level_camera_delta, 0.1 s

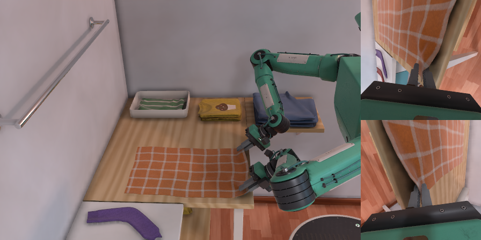R 208 1005 1402, -74 67 8, -66 -75 7, 6. L 186 1006 1142, -74 66 8, 66 75 -6, 11. Base. Camera 1807, -3 51 86, 100 6 0

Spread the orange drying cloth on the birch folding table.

R500499500499500499511 L500498499499500499505 B500500500
